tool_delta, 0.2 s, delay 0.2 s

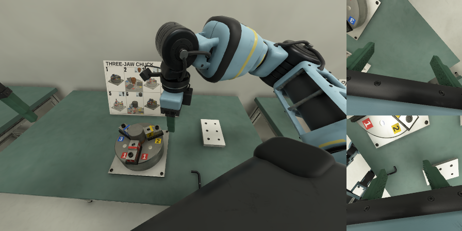R 3 276 253, -1 100 1, 22 -1 98, 70. L -401 203 167, 0 100 -1, -90 0 -44, 110. Base. Head -26 46. Camera 506, 0 72 70, 100 0 0

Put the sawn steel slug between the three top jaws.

R475504501500499500500 L500500500 B500500500 E501500
